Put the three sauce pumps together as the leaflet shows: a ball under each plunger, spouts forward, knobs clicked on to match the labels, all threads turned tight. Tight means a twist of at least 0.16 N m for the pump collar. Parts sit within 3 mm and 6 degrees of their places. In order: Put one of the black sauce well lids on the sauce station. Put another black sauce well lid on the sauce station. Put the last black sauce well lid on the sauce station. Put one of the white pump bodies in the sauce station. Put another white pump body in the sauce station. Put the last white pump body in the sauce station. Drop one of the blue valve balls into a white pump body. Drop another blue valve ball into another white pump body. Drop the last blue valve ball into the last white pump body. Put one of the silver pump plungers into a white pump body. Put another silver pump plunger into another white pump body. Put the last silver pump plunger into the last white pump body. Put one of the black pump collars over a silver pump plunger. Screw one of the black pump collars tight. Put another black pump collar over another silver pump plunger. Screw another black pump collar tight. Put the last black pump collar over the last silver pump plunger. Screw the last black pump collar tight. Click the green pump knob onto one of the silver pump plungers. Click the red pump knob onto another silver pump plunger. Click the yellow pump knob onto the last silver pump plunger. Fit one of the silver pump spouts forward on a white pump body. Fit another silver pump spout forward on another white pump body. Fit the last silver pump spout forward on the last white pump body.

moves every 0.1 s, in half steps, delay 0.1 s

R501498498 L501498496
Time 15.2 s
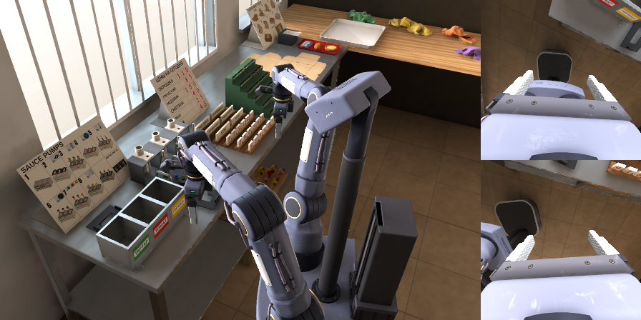C538 R540728595500600500517500599110e565656522 L471720478500600500517500599110e511657411

R503492499 L503494497
R503478497e500482500 L503480499e500482500
R503462497e501464498 L503462499e500464500
R501450496e500452500 L501450498e500452500
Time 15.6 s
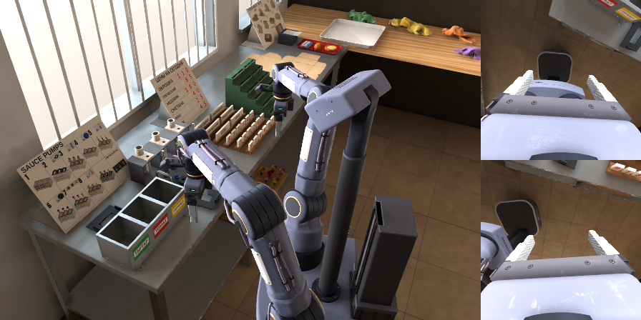C538 R540725596500600500517500599110e565655522 L472718478500600500517500599110e512656411

R501448496e500454500 L501450496e500454500
R501450498e500454500 L501452498e500454500
R503460499e499454502 L503460499e500454500
R503480497e497472501 L503480497e500472500
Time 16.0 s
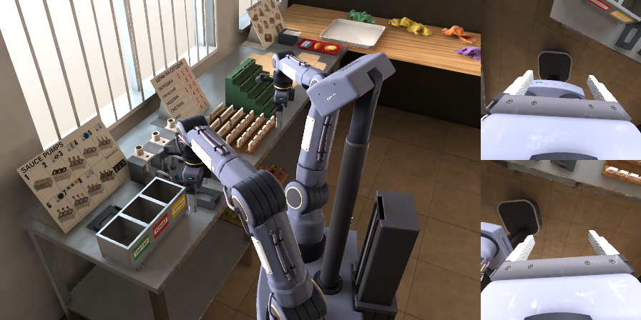C538 R540715596500600500517500599110e565645522 L471708478500600500517500599110e511646411

R501494496
hold
R501496498
hold
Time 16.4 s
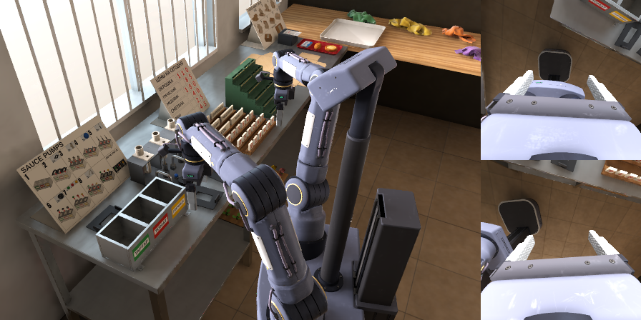C538 R540714595500600500517500599110e565641523 L472706478500600500517500599110e511643411

hold
L501498498 B502498497
B505493489
B509486479
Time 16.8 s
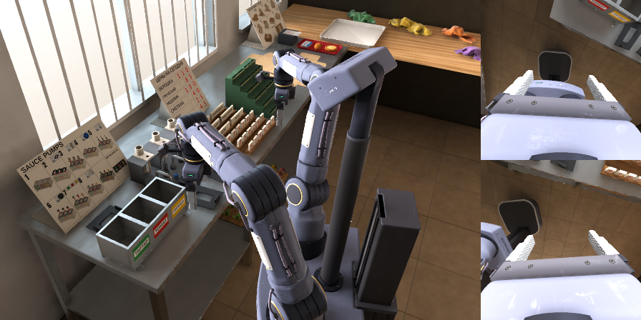C538 R540714596500600500517500598110e565642523 L471706479500600500518500598110e511643411

B513480470
B517473461
B520468452
B523463444
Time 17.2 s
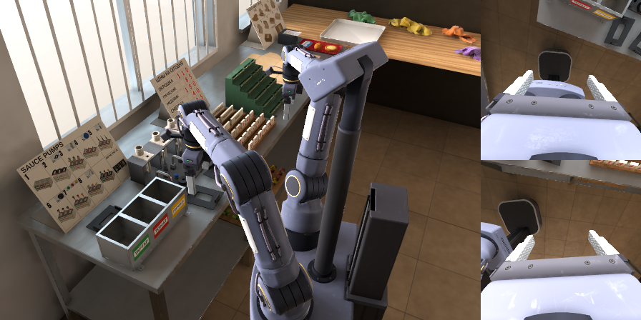C538 R550714607500600500526500596110e567641531 L471706497500600500527500596110e505643424

B527457436
B529452430
B531448424
B532446420
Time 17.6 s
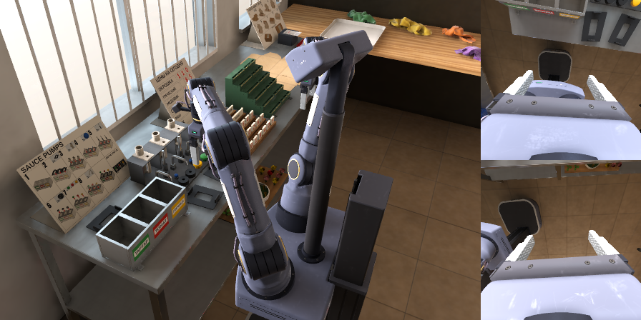C538 R572714626500600500544500590110e575641547 L474706533500600500544500590110e495643453

B533444417
B533443416
B535439412
B535440413
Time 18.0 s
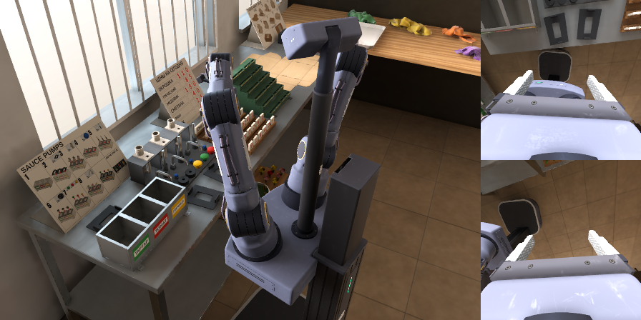C538 R606714644500600500564500577110e589641566 L488706576500600500564500577110e489643493

B535441413
B534443416
B533445420
B531448424
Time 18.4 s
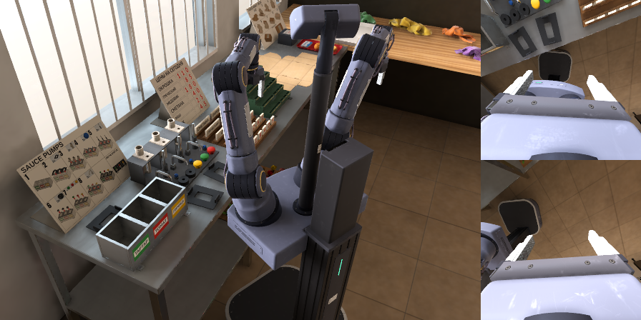C538 R643714654500600500580500559110e608641582 L513706617500600500581500559110e494643536

B528453430
B526457435
B524461442
B522466449
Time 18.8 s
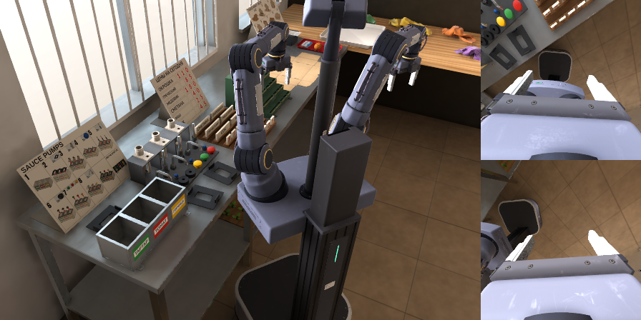C538 R675714654500600500591500542110e627641591 L539706644500600500591500542110e505643569

B518472459
B513479469
B510485477
B506492487
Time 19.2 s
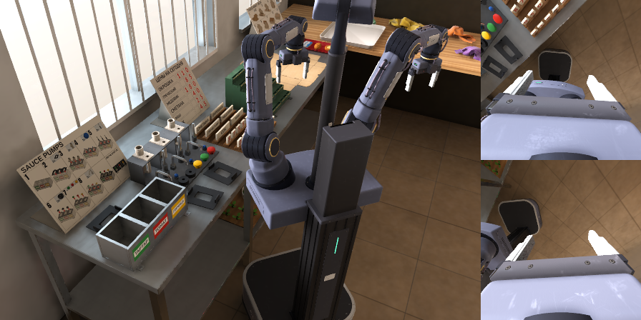C538 R692714652499600500595501532110e639641595 L557706657500600500595500532110e516643588

hold
hold
hold
hold
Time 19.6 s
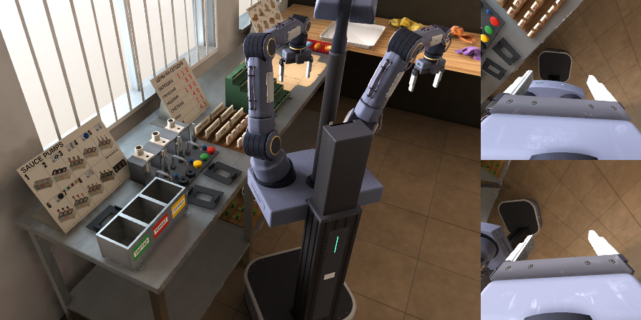C538 R694714652500600500595500531110e641641596 L559706658500600500595500530110e518643592

hold
hold
hold
L482512490500496500500
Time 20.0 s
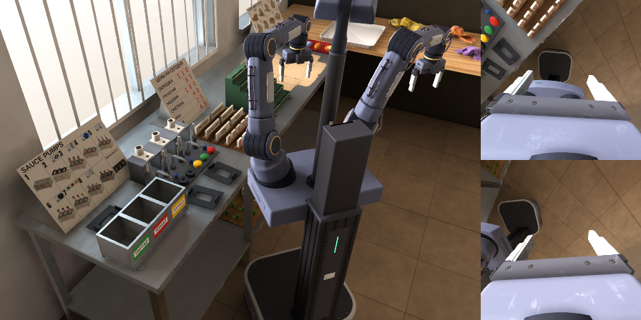C538 R694714652500600500595500531110e641641596 L559706658500600500595500530110e518643592

L462530483500492500500
L438548477500488500500
L423560471500484500460
L416568467500482500460
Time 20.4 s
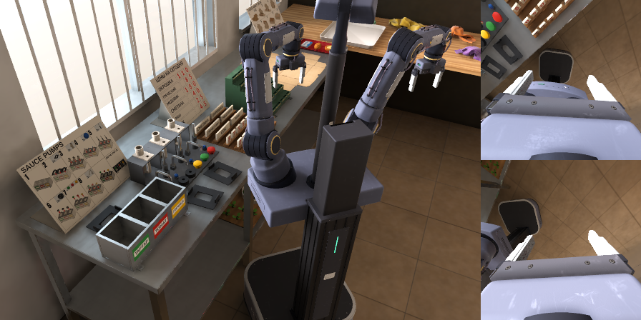C538 R694714652500600500595500531110e641641596 L550714655500600500593500536110e514642589

L412570466500482500460
L414568466500484500500
L414570466500482500500
L412572466502482501464
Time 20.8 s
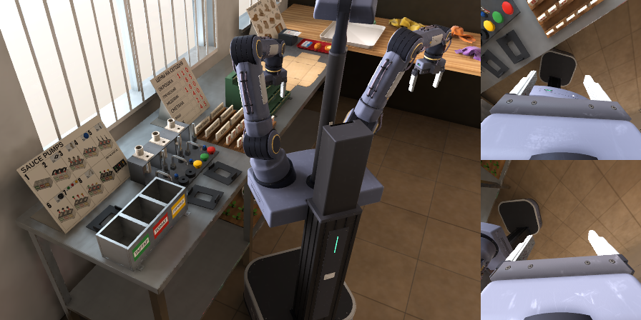C538 R694714652500600500595500531110e641642596 L531730648500600499587500549081e505641581

L414570468502482501500
L416568467500482500500
L414570466500482500500
L416568469500484500500
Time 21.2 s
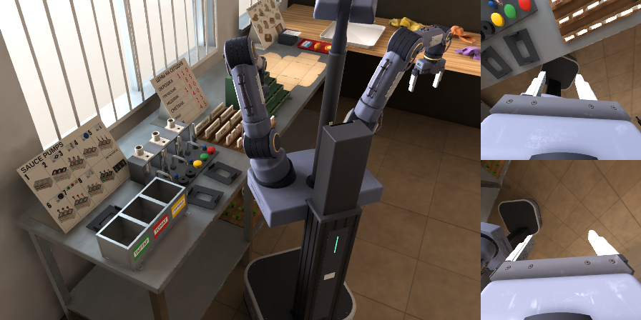C538 R694714652500600500595500531110e641642596 L515743643500600500581500559060e501642579

L414568466500482500500
L412572466500482500500
L414570466499482502500
L414570468499482502500
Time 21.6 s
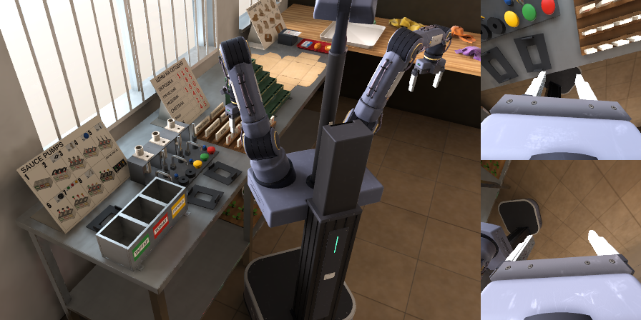C538 R694714652500600500595500531110e641641596 L498758636501600500573500568060e497643581

L416570469502482501500
L416570467502482501500
L416574467500482500500
L427578473500482500500
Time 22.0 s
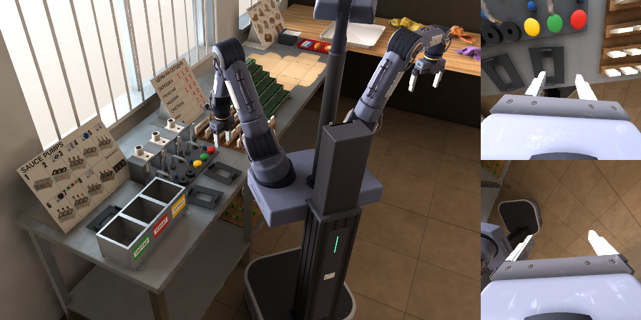C538 R694714652500600500595500531110e641641596 L478775629501600500562500578060e489649591

L438584477502484501500
L458576481501488503500
L479560488
L493532495
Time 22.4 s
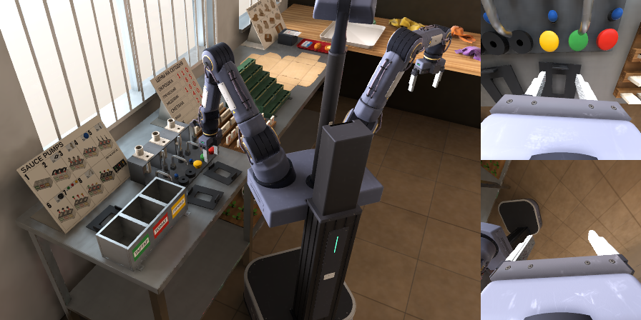C538 R694714652500600500595500531110e641642596 L469789626500600500555500583060e482656599

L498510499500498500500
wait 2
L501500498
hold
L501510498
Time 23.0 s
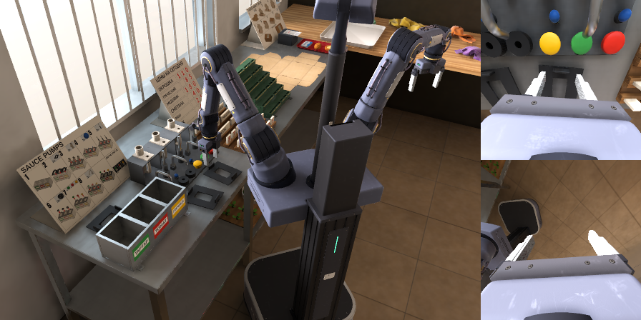C538 R694714652500600500595500531110e641641596 L469792626500600500555500584060e480659603

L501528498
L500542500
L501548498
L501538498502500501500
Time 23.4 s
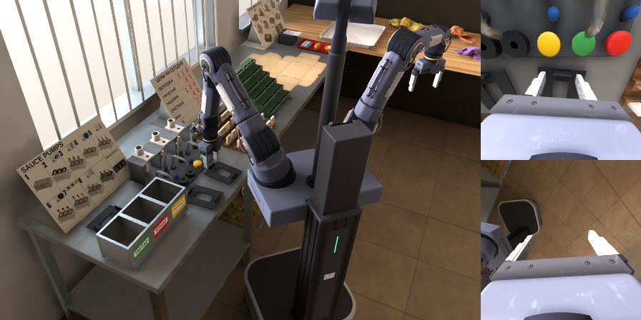C538 R694714652500600500595500531110e641642596 L469797626500600500555500584060e479663607

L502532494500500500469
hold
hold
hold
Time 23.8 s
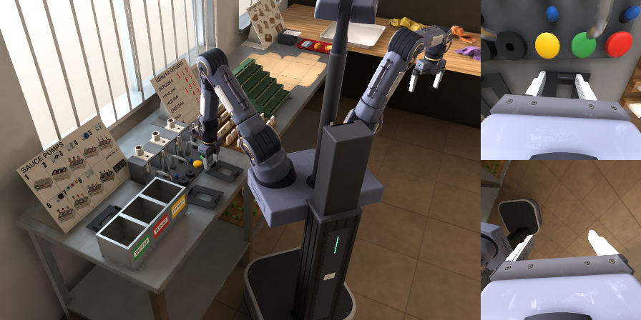C538 R695714651499600500595500531110e641641596 L469798626501600504554496584059e476664605

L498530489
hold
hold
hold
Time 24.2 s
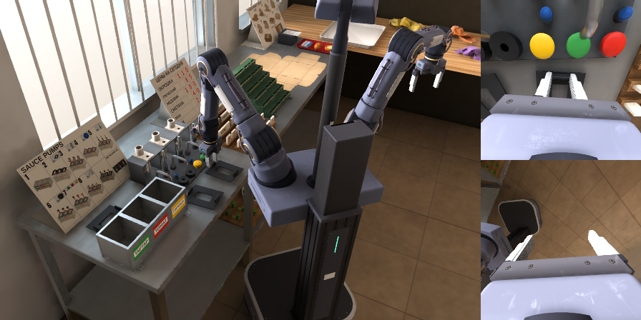C538 R695714652500600500595500531110e641641596 L470798628502600505555495584035e475664605

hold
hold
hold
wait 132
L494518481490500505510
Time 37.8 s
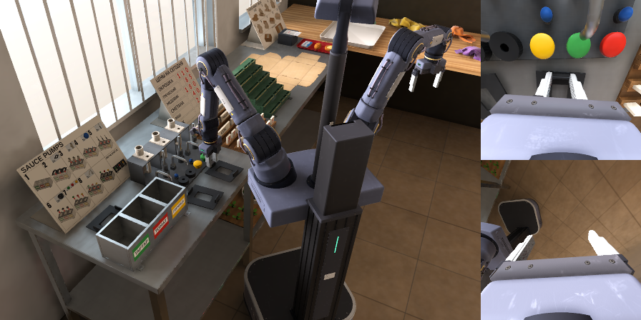C538 R695714652500600500595500531110e641641596 L470798628502600505555495584035e475664605

L494504481490500505525
L498492489
L502478494
L501468498
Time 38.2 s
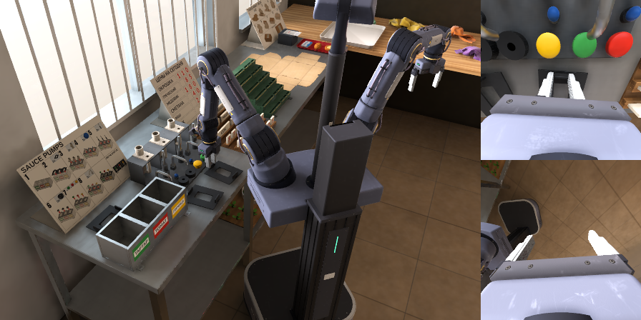C538 R694714652500600500595500531110e641642596 L469797626501600501554498584042e478662605

L501470498
L499482497
hold
hold
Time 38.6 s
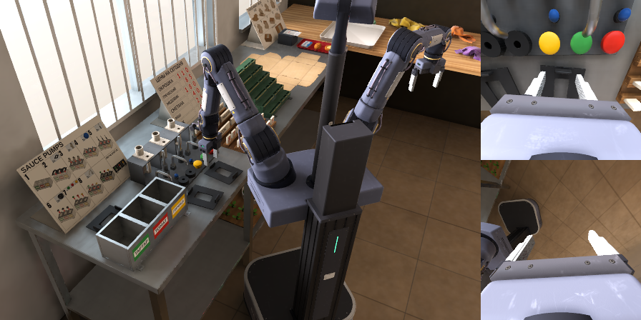C538 R694714652500600500595500531110e641642596 L469792626500600501555500584060e481659603

hold
L503520503
L506538506
L505550504
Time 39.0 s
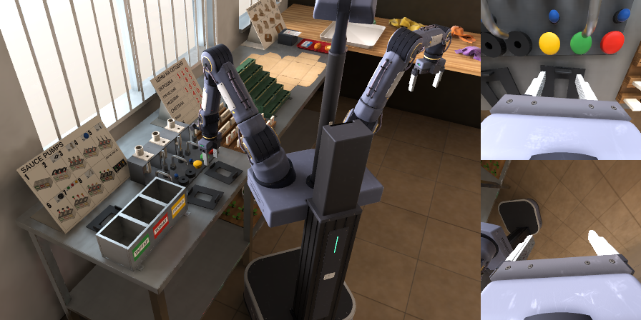C538 R694714652500600500595500531110e641642596 L469794627500600500555500584060e480662606

L502546501
L501530498
hold
hold
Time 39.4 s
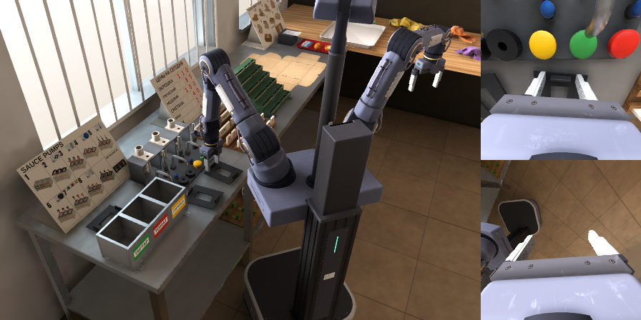C538 R694714652500600500595500531110e641641596 L470802627500600500555500584060e478667611

L499500497500500500468
L499500497
hold
hold
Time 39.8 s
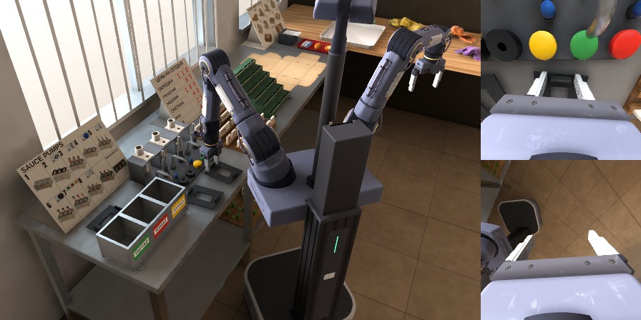C538 R694714652500600500595500531110e641641596 L470802627500600500554500584047e478667611

hold
hold
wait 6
L499476496
L498450495
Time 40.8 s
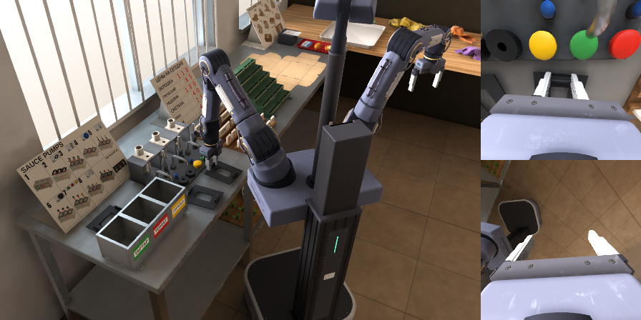C538 R694714652500600500595500531110e641641596 L470802627500600500554500584039e478667611

L485424488
L468412476500498500500
L445416462
L428434452500496500500
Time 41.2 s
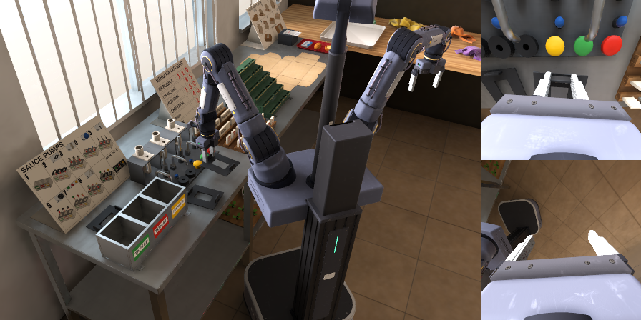C538 R694714652500600500595500531110e641641596 L465786624499600501554500584039e481657599

L415454445498496499500
L411466440498496499500
L409472433500496500500
L413476428
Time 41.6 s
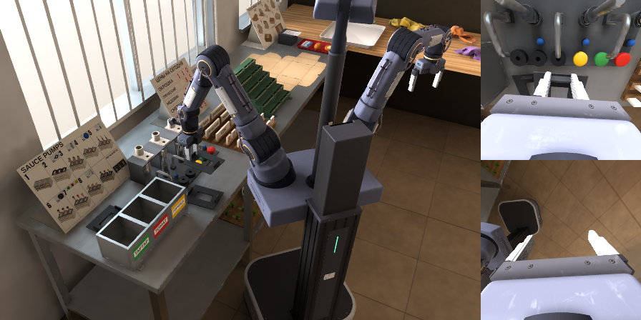C538 R694714652500600500595500531110e641642596 L446776611500600500552500586039e477652581

L417476421500496500500
L423476416
L429474412499496502500
L434474409499496502500
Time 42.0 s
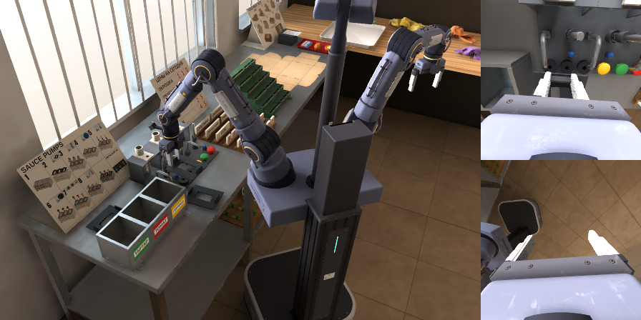C538 R694714652500600500595500531110e641642596 L431772597500600501550499587039e475652575

L440474405500496500500
L443476402500496500500
L447482401
L450490405499496502500
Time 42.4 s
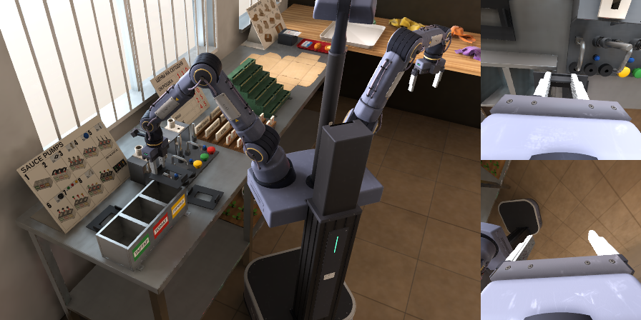C538 R694714652500600500595500531110e641641596 L417766575500600501547499588039e473653567

L465508429
L476522452
L490522480
L496510492
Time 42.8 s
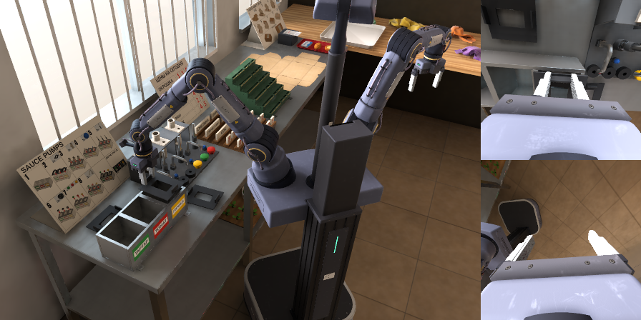C538 R694714652500600500595500531110e641642596 L412769564499600501546500589039e469656566

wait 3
L502498501
hold
L502498501
L502498501
hold
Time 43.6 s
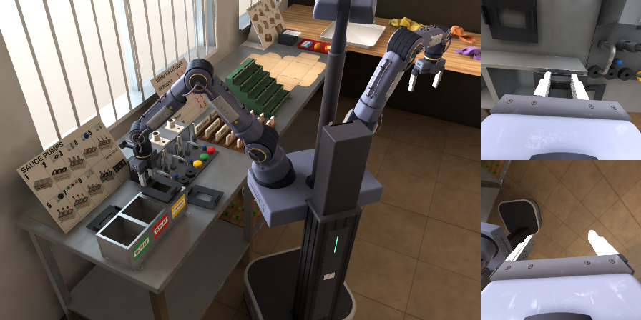C538 R694714652500600500595500531110e641641596 L411769564499600501546500589039e468656566

hold
L503508499499500497500
L503516499
L500522500
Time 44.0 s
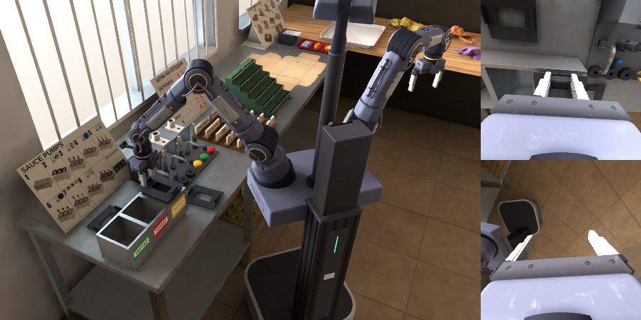C538 R694714652500600500595500531110e641641596 L412771565500600500546500589039e468657566

L500518500
L500512500
hold
hold
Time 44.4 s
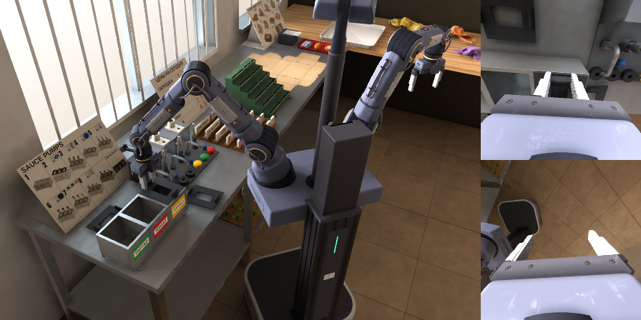C538 R694714652500600500595500531110e641641596 L412774565500600500546500589039e466659567

L501500498500500500517
hold
hold
hold
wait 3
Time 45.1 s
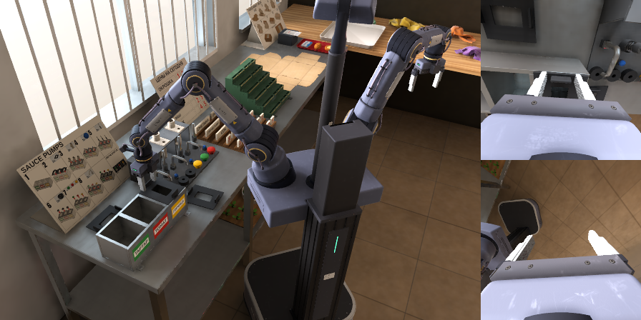C538 R694714652500600500595500531110e641642596 L411774565500600500546500589056e466659567

hold
L504490501
L509472503500498500500
L527458514
L554458527500496500500
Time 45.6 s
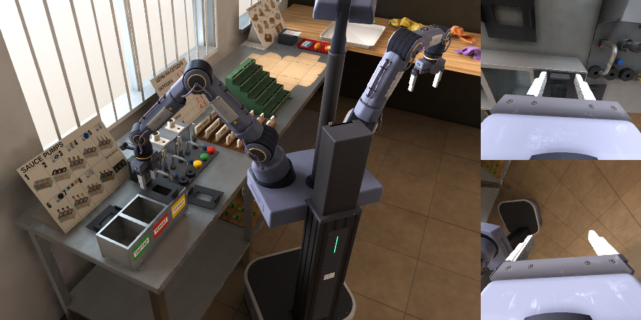C538 R694714652500600500595500531110e641641596 L413770565500600500546500589056e467657567

L577472539500494500504
L588490545500492500500
L593506549500492500500
L591520548501492498500
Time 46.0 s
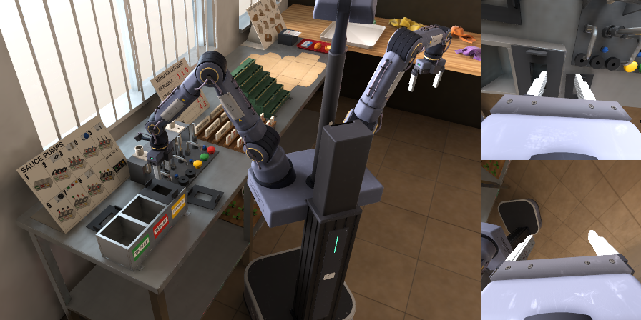C538 R694714652500600500595500531110e641641596 L428766573499600500542500591058e478649565

L584536544501494498500
L577554539501494498500
L561572532
L540584520500496500500
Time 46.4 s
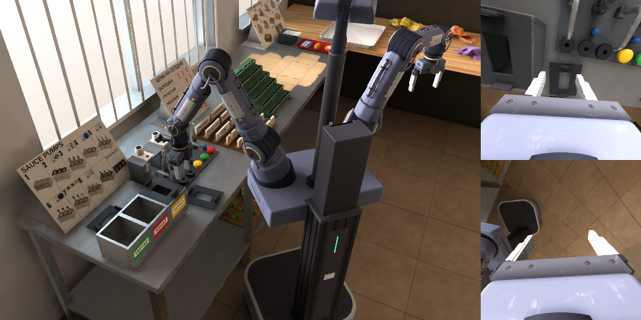C538 R694714652500600500595500531110e641641596 L445775582500600500537500593060e481648566

L520582509
L508566503
L502542501
L499518497
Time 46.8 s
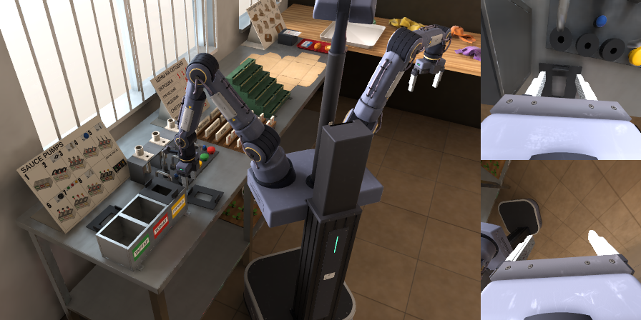C538 R694714652500600500595500531110e641642596 L449790584500600500536500593060e470656576

L501504498
hold
hold
L500518500
L499538497
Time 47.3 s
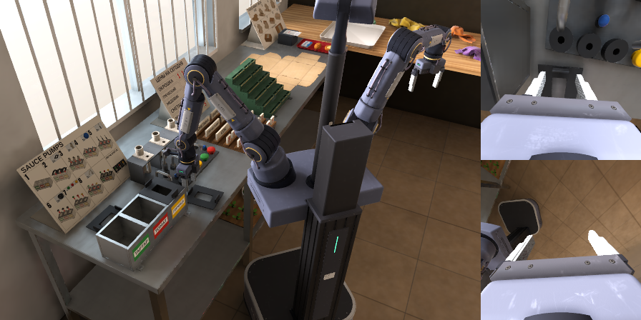C538 R694714652500600500595500531110e641641596 L449792584500600500536500593060e468658576

L499550497
L499544497
L500528500
hold
